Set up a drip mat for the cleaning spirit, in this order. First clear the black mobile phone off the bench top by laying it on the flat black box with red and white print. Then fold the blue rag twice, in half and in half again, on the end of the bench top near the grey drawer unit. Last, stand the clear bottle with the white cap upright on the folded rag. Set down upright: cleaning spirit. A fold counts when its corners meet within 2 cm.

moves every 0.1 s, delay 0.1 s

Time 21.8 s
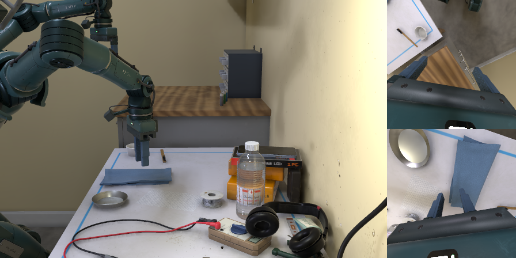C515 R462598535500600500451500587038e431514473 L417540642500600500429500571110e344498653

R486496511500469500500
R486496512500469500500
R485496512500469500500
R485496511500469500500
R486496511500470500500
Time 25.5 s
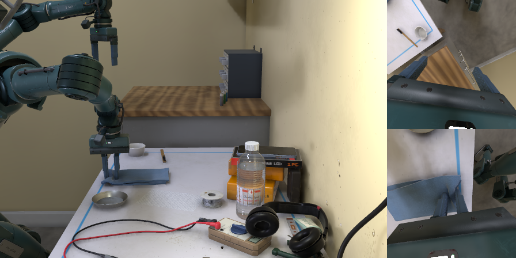C515 R438614544500600501401500490019e439531474 L417540642500600500429500571110e344498653

R499503499499500501492
R500504499500500501494
R500504499500500500495
R500503500
hold
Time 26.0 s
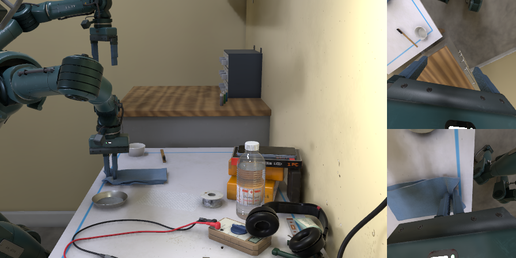C515 R438614544501600500401501490008e439531474 L417540642500600500429500571110e344498653

hold
R501499500
R503496500
R506489500
R509482501
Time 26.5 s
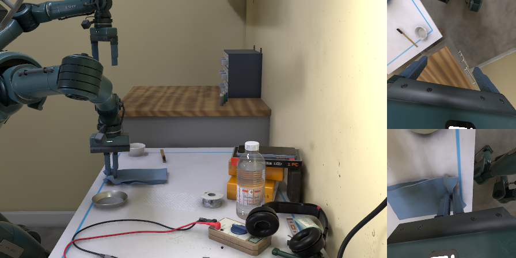C515 R439613544500600500401500490008e439531474 L417540642500600500429500571110e344498653

R514477501
R519476501
R524479501500502500500
R529486502500503500500
R531495502500504500500
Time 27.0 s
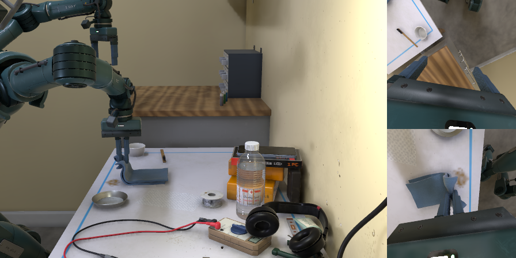C515 R449601545500600500400500492008e436524474 L417540642500600500429500571110e344498653

R529504501500505500500
R523510501500504500500
R518513501500503500500
R512510501
R506506500
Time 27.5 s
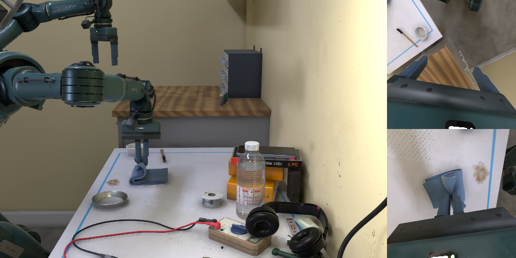C515 R461604545499600501400499497008e440535475 L417540642500600500429500571110e344498653

R502503500
hold
hold
R500500500
R501500500
R504502501500499500500
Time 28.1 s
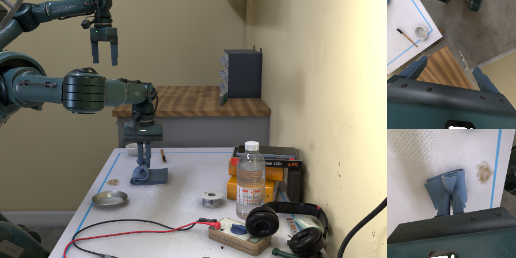C515 R463605545500600500400500498008e440539475 L417540642500600500429500571110e344498653

R508504502500498500500
R508504501
R505503501500499500530
R502501501e500515502
Re499510500
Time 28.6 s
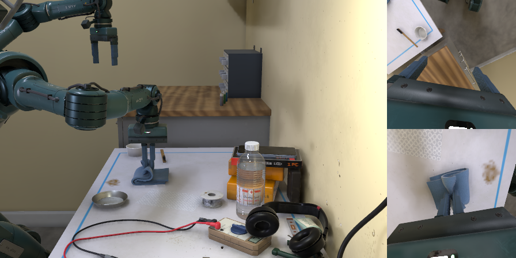C515 R466607546500600500400500495014e441548475 L417540642500600500429500571110e344498653

hold
hold
hold
hold
R500497500
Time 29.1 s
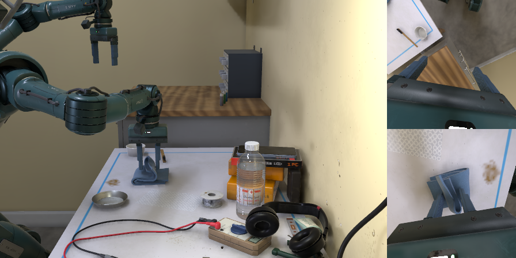C515 R466607546500600500400500495038e440550475 L417540642500600500429500571110e344498653

R501493500500501500508
R501487500
R501482501500503500520
R503480504499507500500
R505481506500512500515
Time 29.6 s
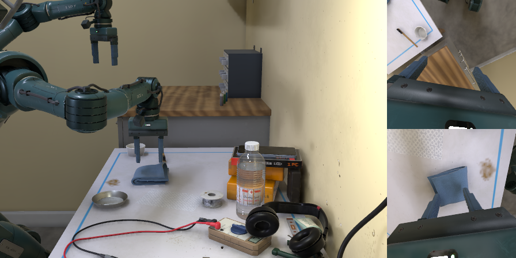C515 R466600546500600500400500499058e441549475 L417540642500600500429500571110e344498653

R506483509500517500500
R506485510500520500500e509513516
R507487511500520500500e509505513
R506490508500518500500e508502513
R504493506500513500500e505502508
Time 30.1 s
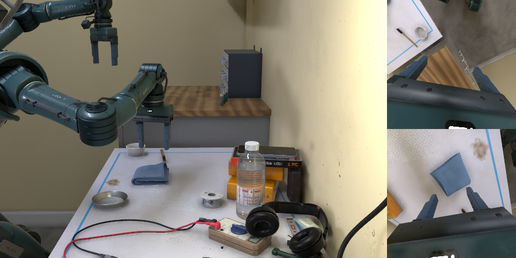C515 R470592551500600500405500531070e445558483 L417540642500600500429500571110e344498653

R503496504500508500500e504498506
hold
hold
hold
R503497496500502499503
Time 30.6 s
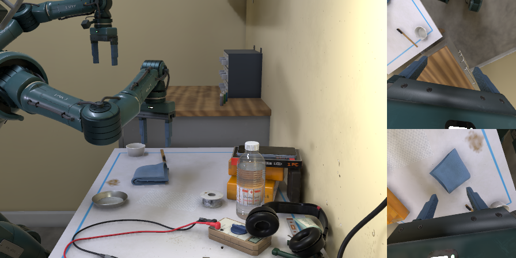C515 R471591552500600500409500541070e446558485 L417540642500600500429500571110e344498653

R508494491500505499500
R515491484501510498500
R522487476502515497500
R527482470502519496500
R530480466502521495508
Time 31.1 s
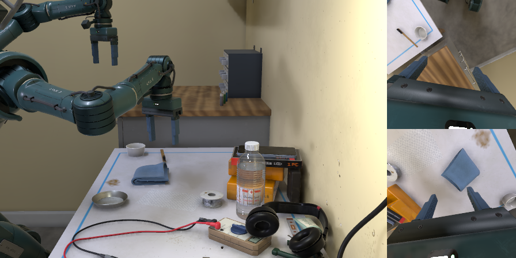C515 R478586544504600502418502557073e444551480 L417540642500600500429500571110e344498653

R532481464502521495500
R533481463502522495508
R533483463502523495500
R533485462502523494503
R533486462502523494500
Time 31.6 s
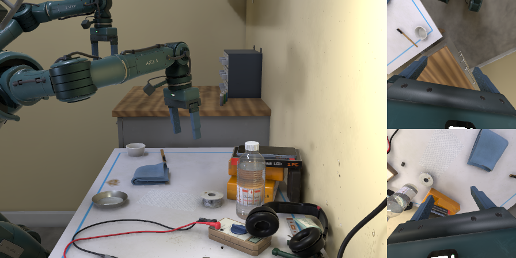C515 R496576524514599502449505586091e436532471 L417540642500600500429500571110e344498653

R534486462502523494500
R534489461502523495500
R534491461502523495500
R535492461502524494500
R534494462502523494500
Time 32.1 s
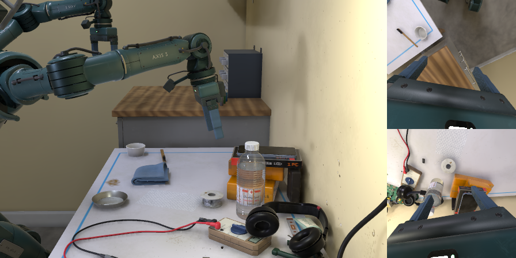C515 R514569503524597498491504600091e435529471 L417540642500600500429500571110e344498653

R528497466501520495500
R522499471501517496500e506497507
R518498477501513497500
R514496485500509498500
R509498492500505498500
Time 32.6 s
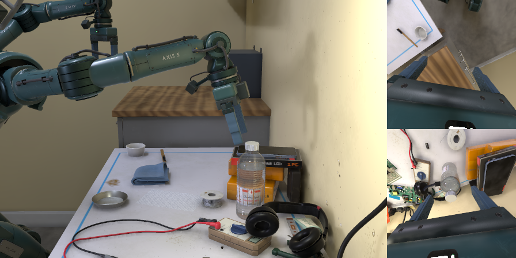C515 R527567487529595493523500597091e439531475 L417540642500600500429500571110e344498653

hold
hold
hold
R501505500
R503511499
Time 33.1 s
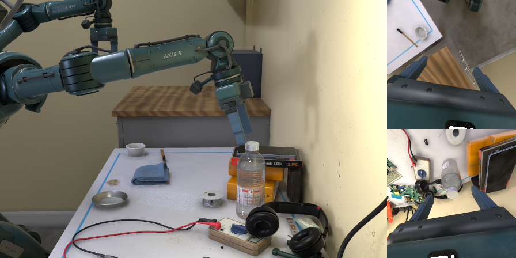C515 R528567486530595492526500597091e440529476 L417540642500600500429500571110e344498653

R505519498
R508526498
R509531497
R509531497
R508527497500500500500
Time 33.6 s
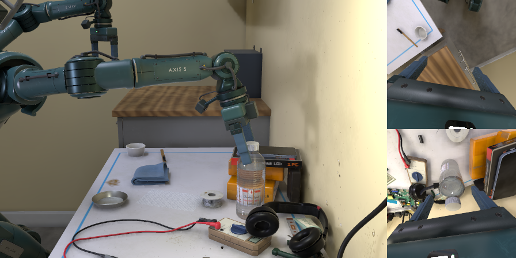C515 R532580485530595492526500597091e441531477 L417540642500600500429500571110e344498653

R507521498
R505513499
R502507499
hold
R500501500
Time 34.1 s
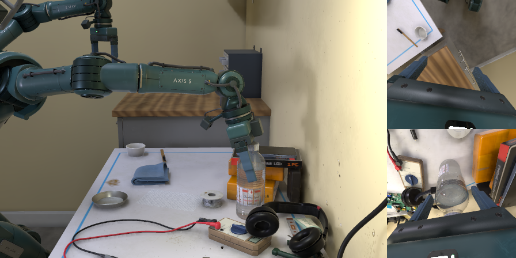C515 R535588484530595492526500597091e444531481 L417540642500600500429500571110e344498653

hold
R500500500500500500463
hold
hold
hold
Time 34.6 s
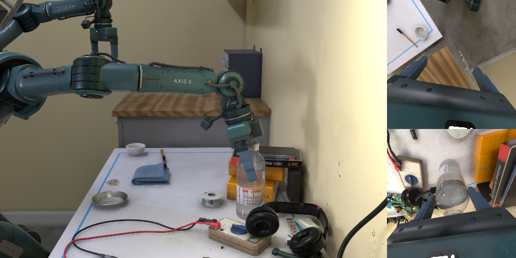C515 R535588484530595492526500597073e444531481 L417540642500600500429500571110e344498653

hold
hold
hold
hold
hold
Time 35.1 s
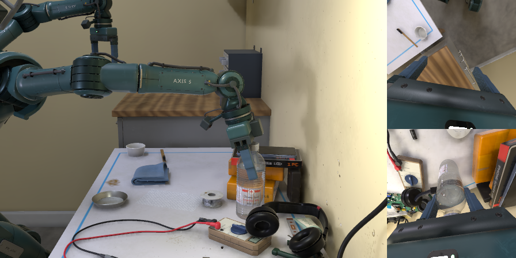C515 R535588485530595492526500597058e444531481 L417540642500600500429500571110e344498653

R500498500500500500495
R500493500
R500485501
R499476503
R495469506
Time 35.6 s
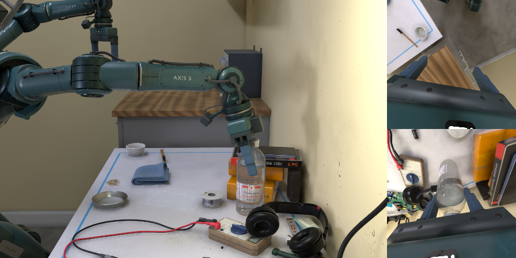C515 R535584485530595492526500597058e444531480 L418540642500600500429500571110e344498653

R490468510
R483473517
R477482522
R476491525e498543489
R478496524e504558501
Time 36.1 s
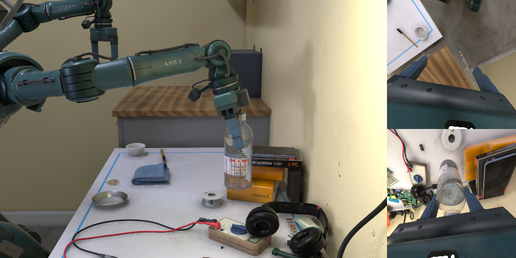C515 R526571492530595492526500597058e440532475 L417540642500600500429500571110e344498653

R479498522e504550506
R474499523e500537505
R467499529e496530502
R463500533e494516497
R462500535501500500500e493503493
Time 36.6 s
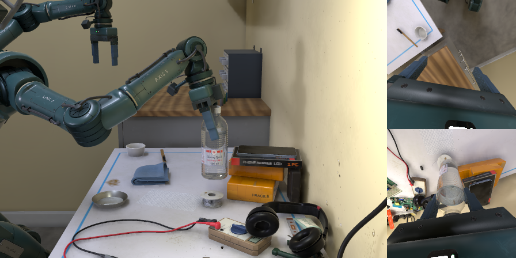C515 R512571506530595492526500597058e440556477 L418540642500600500429500571110e344498653

R461500536e494495492
R461500536e497494495
R461500535
R461500536
R462499536
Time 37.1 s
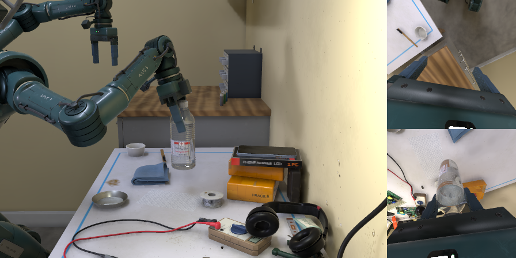C515 R493571523531595492526500597057e438555474 L418540642500600500429500571110e344498653

R463500536
R464502534
R467506530
R472511524
R479515517501500502500
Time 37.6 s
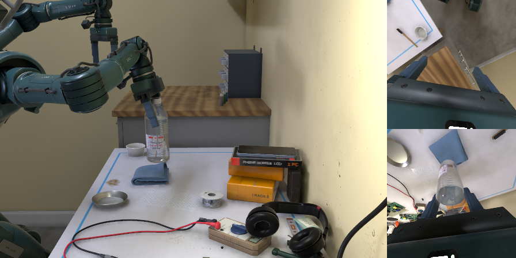C515 R473573543531595491526500596058e440537475 L417540642500600500429500571110e344498653

R487516511
R492515506
R496510503
R499506501
R500503500
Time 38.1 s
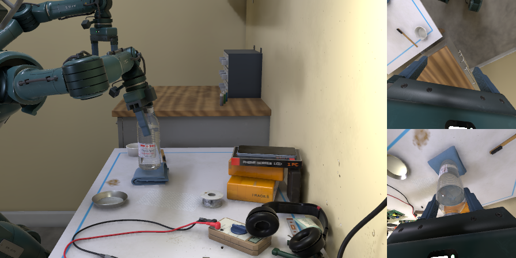C515 R468580547530595492527500596058e441531477 L418540642500600500429500571110e344498653

hold
hold
hold
R500500500
R500501500
